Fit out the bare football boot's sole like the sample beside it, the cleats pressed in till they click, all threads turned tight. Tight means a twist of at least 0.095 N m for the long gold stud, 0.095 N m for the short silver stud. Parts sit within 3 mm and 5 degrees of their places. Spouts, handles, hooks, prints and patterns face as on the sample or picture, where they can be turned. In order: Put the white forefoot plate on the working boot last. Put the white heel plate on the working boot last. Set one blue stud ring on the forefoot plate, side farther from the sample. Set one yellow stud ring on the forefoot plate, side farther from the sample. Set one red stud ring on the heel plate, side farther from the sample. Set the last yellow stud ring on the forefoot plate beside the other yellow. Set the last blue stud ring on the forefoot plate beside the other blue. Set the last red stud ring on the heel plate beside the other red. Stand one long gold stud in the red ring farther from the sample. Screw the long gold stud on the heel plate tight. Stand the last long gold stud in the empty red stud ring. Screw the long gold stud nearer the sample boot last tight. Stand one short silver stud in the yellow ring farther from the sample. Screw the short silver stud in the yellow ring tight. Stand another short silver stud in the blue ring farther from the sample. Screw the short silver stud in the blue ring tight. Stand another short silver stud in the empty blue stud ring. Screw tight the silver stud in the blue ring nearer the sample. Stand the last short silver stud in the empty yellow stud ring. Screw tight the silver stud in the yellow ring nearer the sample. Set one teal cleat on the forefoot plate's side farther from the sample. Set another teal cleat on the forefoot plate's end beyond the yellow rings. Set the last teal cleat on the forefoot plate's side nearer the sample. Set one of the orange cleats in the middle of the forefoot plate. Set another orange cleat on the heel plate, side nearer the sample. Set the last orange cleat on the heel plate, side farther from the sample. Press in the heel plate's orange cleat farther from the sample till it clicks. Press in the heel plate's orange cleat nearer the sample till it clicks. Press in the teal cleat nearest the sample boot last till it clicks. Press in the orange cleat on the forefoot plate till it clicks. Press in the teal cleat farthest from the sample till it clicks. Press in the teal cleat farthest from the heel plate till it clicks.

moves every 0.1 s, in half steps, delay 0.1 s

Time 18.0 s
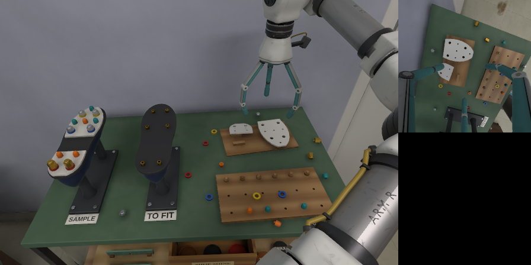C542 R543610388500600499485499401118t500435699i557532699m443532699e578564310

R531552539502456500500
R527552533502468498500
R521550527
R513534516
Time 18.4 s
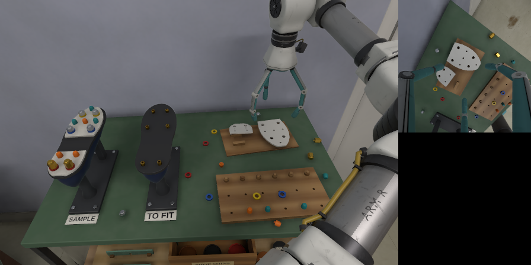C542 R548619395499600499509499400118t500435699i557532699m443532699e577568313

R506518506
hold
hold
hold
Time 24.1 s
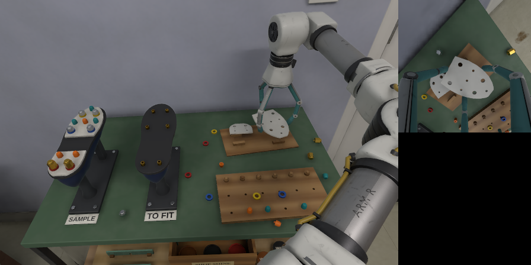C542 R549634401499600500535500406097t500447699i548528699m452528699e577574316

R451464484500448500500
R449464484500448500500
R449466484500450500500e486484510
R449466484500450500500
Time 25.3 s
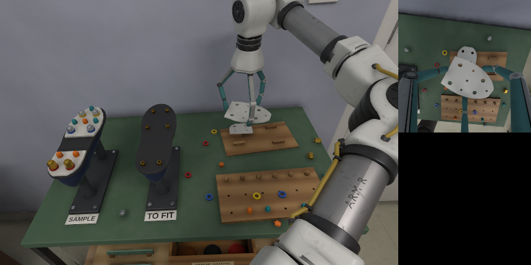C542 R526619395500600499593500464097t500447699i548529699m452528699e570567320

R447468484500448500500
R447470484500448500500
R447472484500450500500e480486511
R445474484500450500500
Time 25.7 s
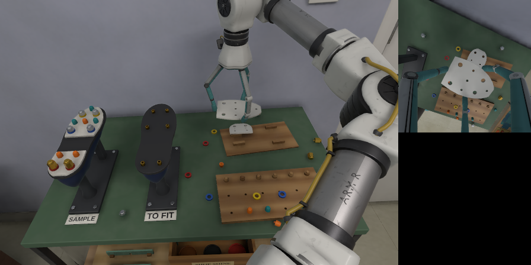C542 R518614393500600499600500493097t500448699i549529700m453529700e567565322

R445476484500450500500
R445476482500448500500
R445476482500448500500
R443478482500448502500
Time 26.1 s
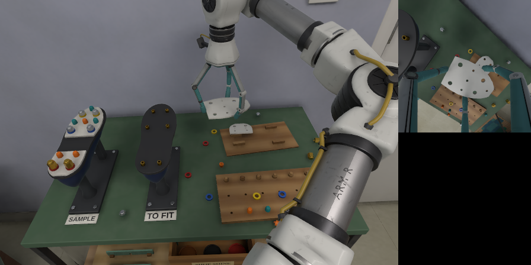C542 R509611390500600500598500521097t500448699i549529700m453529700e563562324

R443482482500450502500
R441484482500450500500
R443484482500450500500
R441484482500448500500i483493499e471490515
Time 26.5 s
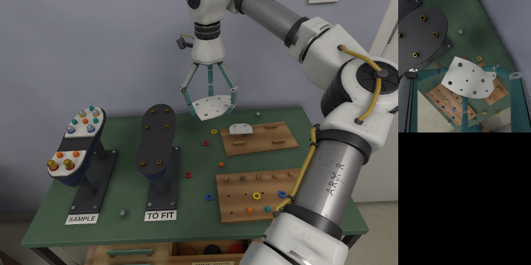C542 R500608388500600500588501547097t500448699i549529700m453529700e560561327

R441486484500448500500e472480509
R441486484502448500500e470474509
R441488482500450500500e470484511
R443488482500450500500e469492515
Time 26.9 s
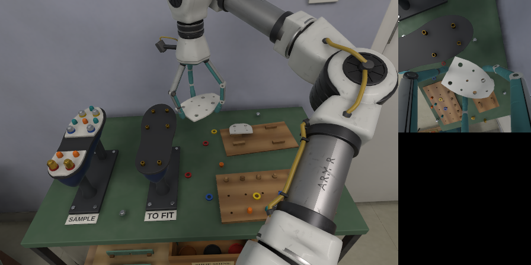C542 R491606386500600500571500570097t500448699i548529700m453529700e555558328

R443488482500450500500e469498517
R441490484500448500500e467498517
R441490484500448500500
R441488482500448500500
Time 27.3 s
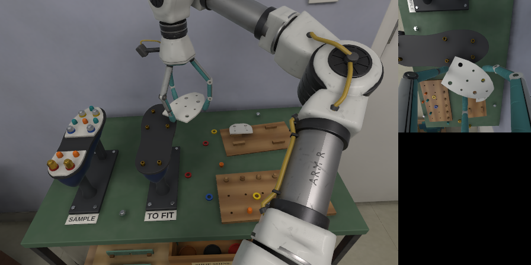C542 R482605383500600500549500587097t500448699i548529700m453529700e550556331

R441490482500450500500
R441492482500450500500
R443498484500452500500
R447502484500454500500
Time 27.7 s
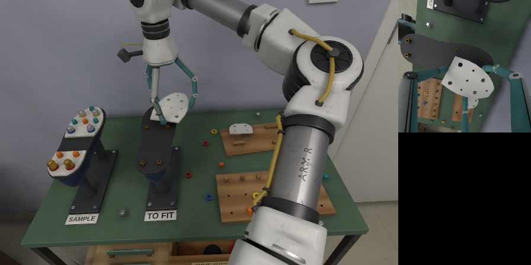C542 R473603381500600500522500597097t500448699i548529700m453529700e544556333

R456514486502464500500
R466524489500476502500t500509500i482494499
R480522491
hold
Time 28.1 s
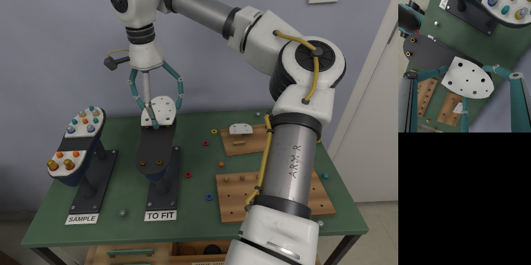C542 R466605379500600500501500600097t500448699i548529700m452529700e539557336

R496502496500498500500
hold
hold
hold
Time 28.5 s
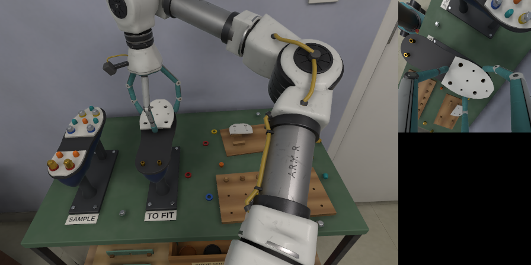C542 R465607379500600500498500600097t500448699i548530700m452529700e539558336

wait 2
R500498498502500500500
hold
R502500496
hold
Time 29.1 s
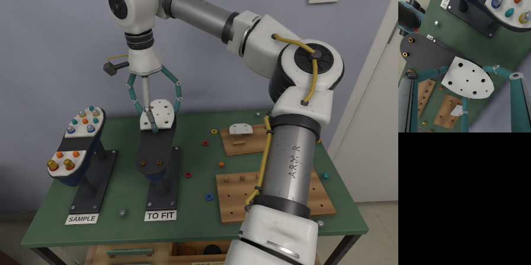C542 R465607379500600500498500600097t500448699i548530700m452529700e540558336

R500504496i483492499m517494499
R500506498
R498508498
R498508498
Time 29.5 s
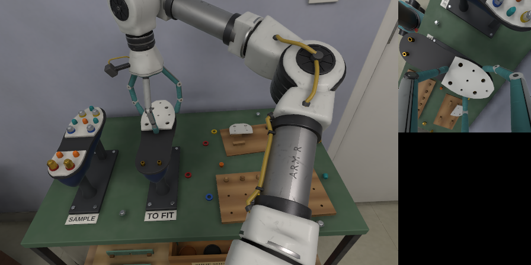C542 R465608378500600500498500600097t500448699i548530700m452529700e540558336

hold
hold
R498500498
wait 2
Rt500504500i491496500m509497500
Rt500499500i500500501m500500501
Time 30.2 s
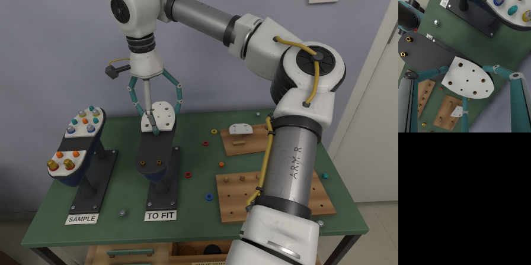C542 R465609378500600500498500600097t500448699i548530700m452529700e541559336

Ri501500500m499500500
Rt500498500i501501500m499500500
Rt500498500i502501499m499501499
Rt500497500i502501500m498501500
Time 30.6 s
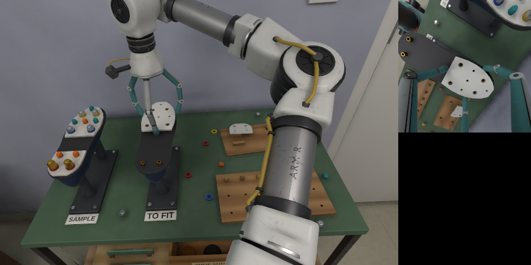C542 R465609378500600500498500600101t500447699i550531700m450530700e541559336

Rt500487500i507503500m493503500
Rt500485500
Rt500486500i503501500m496501500
Ri500499500
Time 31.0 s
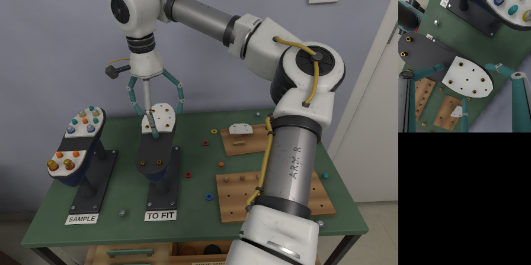C542 R465609378500600500498500600119t500433699i557534700m444533700e541559336

R498494498
R498486498t500499500
R498476498t500502500
R498464498t500505500e494486496
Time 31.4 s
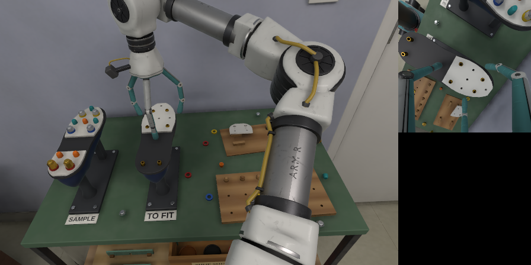C542 R465608378500600500498500600122t500429699i556533700m444533700e541559336

R498466498t500505500e494482494
Re496488496
hold
R498496498
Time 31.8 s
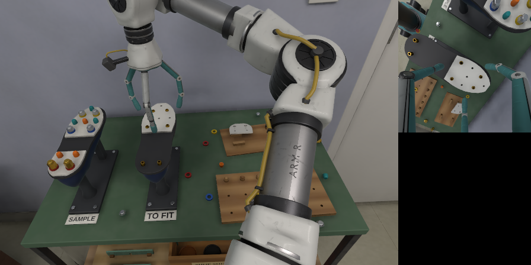C542 R465604378500600500498500600118t500434699i556533700m444533700e540556335

hold
hold
R502482498500506500500t500503500i498499500m501499500
R506470502500512500500t500509500i494496500m506496500e498480492
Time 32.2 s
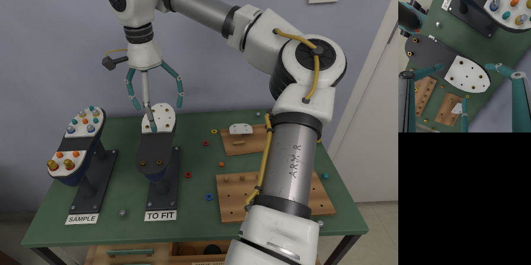C542 R465604378500600500498500600118t500434699i556533700m444533700e539555335

R514466506500524500500t500512500i490494500m509494500e503472484
R520474509498534500500t500505500i491495500m510494500e503472484
R526488511498544500500t500505500i496498500m504498500
R531496515496550500500t500502500i499499500
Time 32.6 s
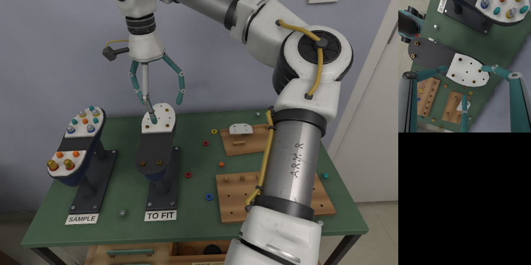C542 R468600380500600500512500599095t500445699i546527700m454526700e540552333

R532500513498552500500t500512499i488493499m511494499
R532502513498554498500t500501500i499499500m502499500
R530506513498552498500
R529506515498552498500
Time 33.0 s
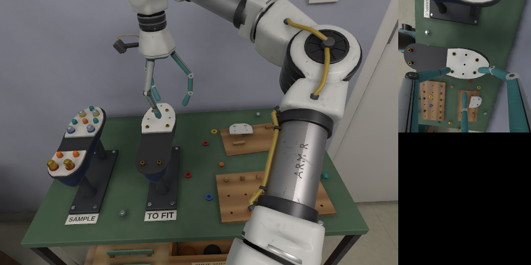C542 R473600382500600498539502592084t500451699i541524700m458524700e542551332

R531508515498552498500m498501500
R531510515496552498500
R530510513496552498500
R530510513496552498500e512502494
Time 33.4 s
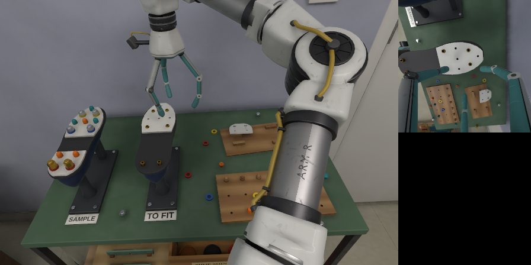C542 R478602385500600497564503577090t500448699i545526700m456526700e544552331

R530510513498552498500e510502496
R530510513498552496500
R530510513498552496500
R528512513498552496500
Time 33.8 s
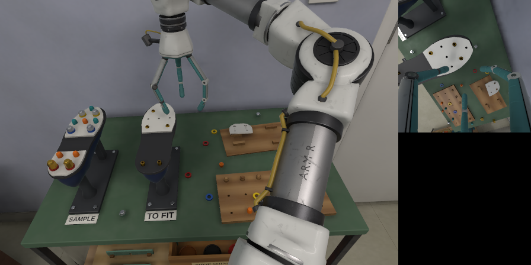C542 R483603387500600495583503555090t500448699i545526700m456526700e546552330

R528514513498552496500
R528514513498552496500
R528512513498552496500
R528512513498552496500
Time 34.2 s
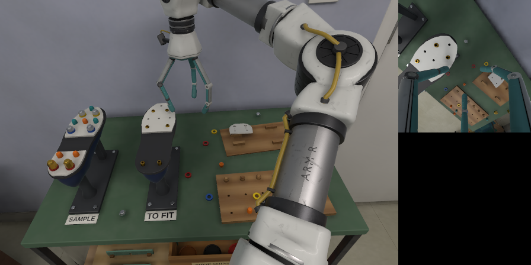C542 R488606389500600493596502529090t500448699i545526700m456526700e547552330

R530514513498552496500
R528516513498552496500e508506498
R528516513498552496500
R528516513498552496500
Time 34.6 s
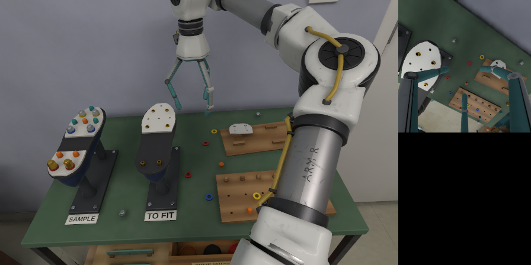C542 R493609392500600492600500501090t500448699i545526700m456526700e549553330

R528514513498552496500
R528514511498552494500
R526516511498552494500
R526518511498552494500
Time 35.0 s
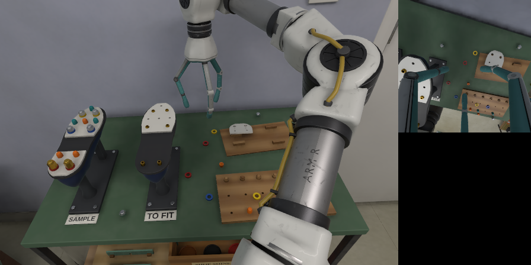C542 R498611394500600491596497472090t500448699i545526700m456526700e550554329

R526518511498552494500
R526518511498552494500
R526520511498552494500
R526520511498552494500e502508502
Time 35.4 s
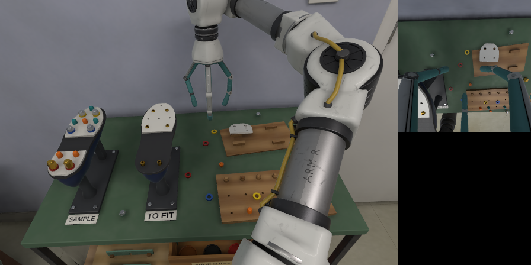C542 R502615396500599489584494446090t500448699i545526700m456526700e551555330

R526520511498552494500
R524520511498552494500
R524522511498552492500
R524524513498552492500
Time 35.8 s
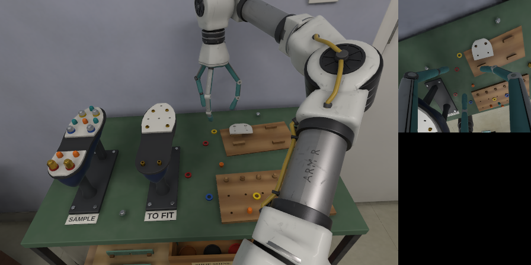C542 R506618398500599488565491424090t500448699i545526700m456526700e551556330

R524520511498552492500
R524520509498552492500
R524520509498552492500
R524522511498552492500
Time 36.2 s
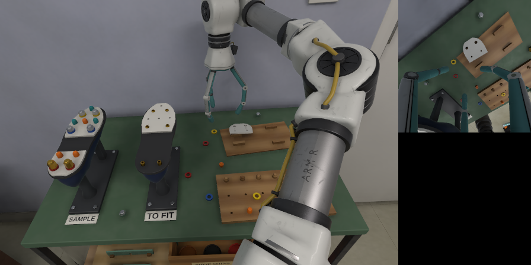C542 R510622400501599486540487409090t500448699i545526700m456526700e552558330

R524522511498552492500
R524522511498552492500
R524522511498552492500
R524520511498550492500
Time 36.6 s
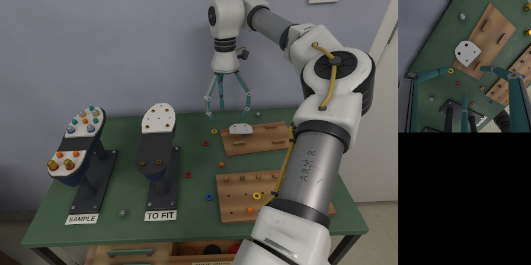C542 R514626402501599485512485402090t500448699i545526700m456526700e552560331

R522520511498550492500
R522522511498552490500
R522524509498552490500
R522524509498552490500
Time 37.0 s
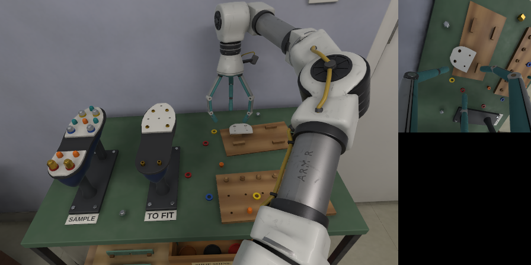C542 R518630404501599483483484403090t500448699i545526700m456526700e551561332

R522524509498550490500
R522524509498552490500
R520526509498552490500
R520526509498552490500
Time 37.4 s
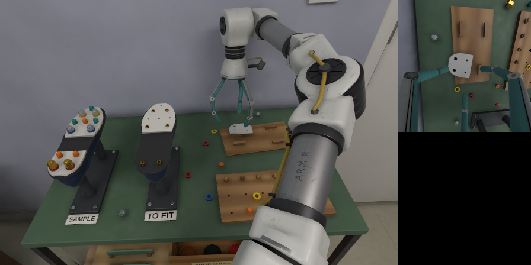C542 R522634406501598482455484412090t500448699i545526700m456526700e551564333

R518526509498550490500
R516526507498550490500
R514528504498548490500
R512530504498544490500
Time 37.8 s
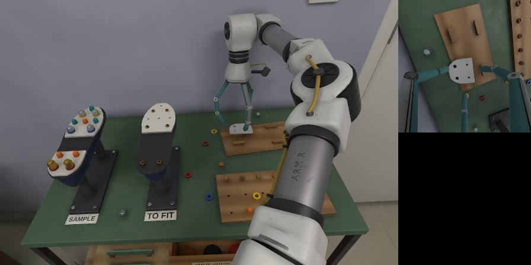C542 R525639407501598480432486428090t500448699i545526700m456526700e550566334

R510538502500532492500
R506542502
R504534500
hold
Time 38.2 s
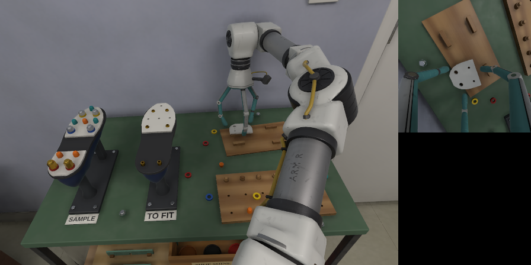C542 R527645408502598480420489441090t500448699i545526700m456526700e550569335

R498504498
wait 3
R498496498
hold
R498494496
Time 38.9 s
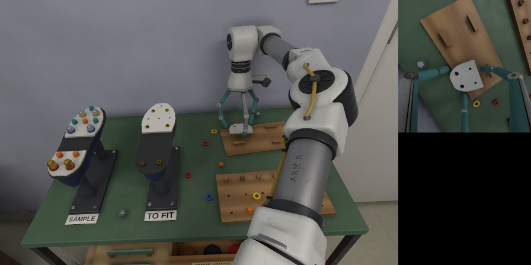C542 R527647408502598480420489441090t500448699i545526700m456526700e551570335

R500494496498500502500
R500496496
R500498498498502502500
hold
hold
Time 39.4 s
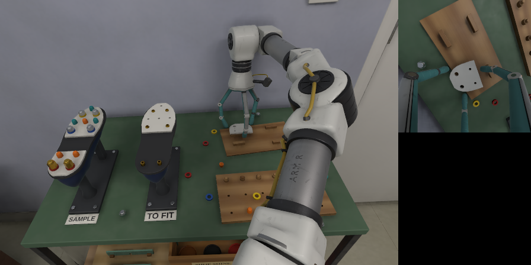C542 R528647408501598479420488442090t500448699i545526700m456526700e551570336

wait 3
R498498496
hold
hold
Rt500503500i498499500m502499500
Rt500505500i496498500m504498500
Rt500505500i496498500
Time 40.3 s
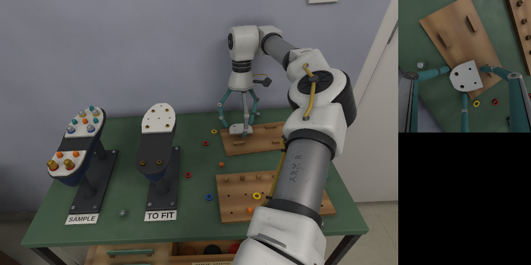C542 R528647408501598479419488442088t500450699i544525700m456525700e550571336

R498498496t500505500i496498500m504498500
Rt500505500i496497500m504497500
Rt500505500i496497500m504497500
Rt500505500i496497500m504497500
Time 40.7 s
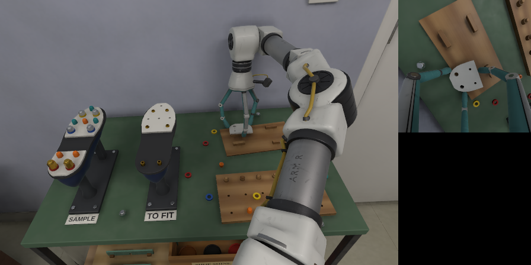C542 R528647408500598479419488442077t500455699i539522700m461522700e551571336

Rt500501500i499500500m501500500
Rt500504500i494497499m506497499
Rt500509499i488493498m512493498
Rt500512498i485491497m515491497
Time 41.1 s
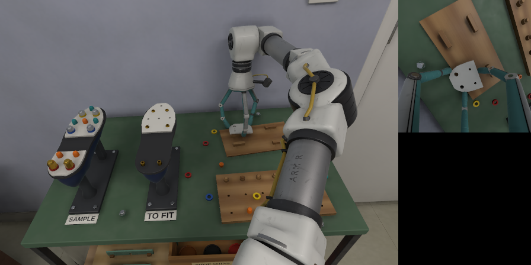C542 R528647408500598479419488442074t500456700i537521700m463522700e551571336

hold
hold
Rm514490498
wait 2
R498494498
R498490498
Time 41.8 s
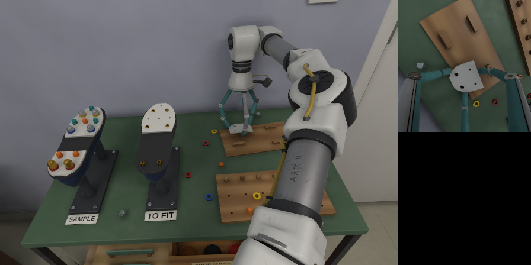C542 R528647408500598479419488442071t500458699i536521699m464521700e551571336

R498482498
R498474496
R496462494500496500500
R492454490500490502500
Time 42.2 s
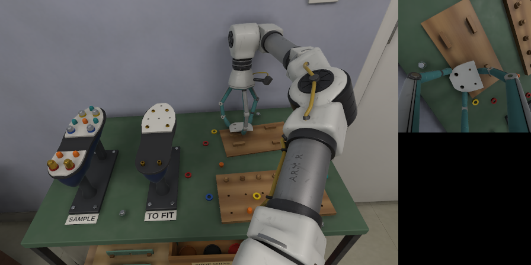C542 R528645408500598479419488442071t500458699i536520699m464521700e550570336

R484450485502476504500
R479454477502464508500m513489497e502476492
R475456471502456510500
R471458467502452510500
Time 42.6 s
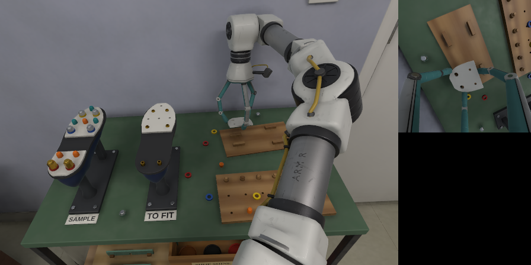C542 R525637406500598480428486432071t500457699i535520699m463521700e551566334

R467460465502450510500
R465462463504450510500
R465464463504450510500
R465466461504450510500
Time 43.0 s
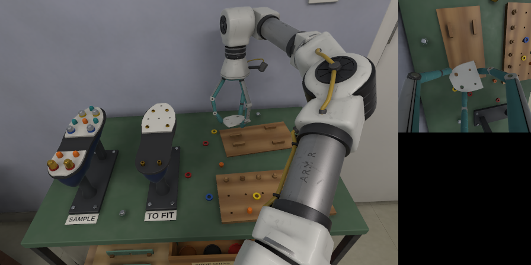C542 R521632401500598481450484415071t500457699i535520699m463520700e553562331

R465466461502450510500
R463466461502448510500
R463468461502448508500i489493498
R463468461504448508500
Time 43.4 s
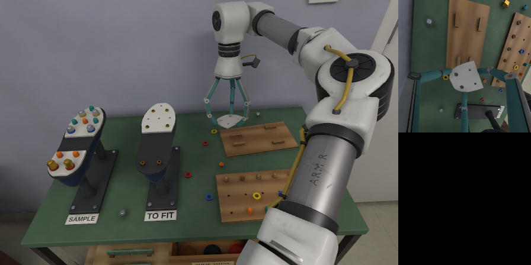C542 R515627395500599483477483404071t500457699i535520699m463520700e556559328

R465468461504450508500
R463466461502450508500
R463468463502450508500
R463468463502448508500e504488490
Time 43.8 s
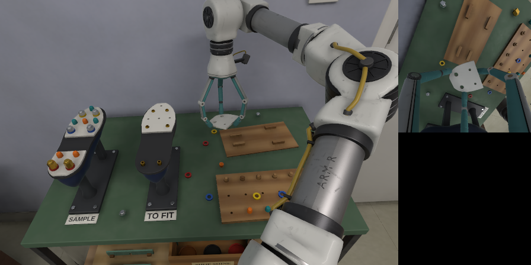C542 R510622389500599485505485401071t500457699i535520699m463520699e558557326

R463468461502448508500
R465466461504448508500
R463466461504450508500
R463466461504450508500
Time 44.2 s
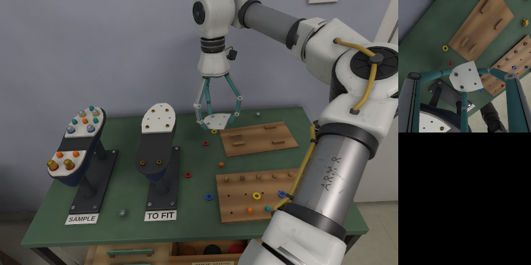C542 R504617384500599486534487407071t500457699i535520699m463520699e559555324

R463468461502450506500i489492498
R463468461502448506500
R463468463502448506500
R463468461502448506500
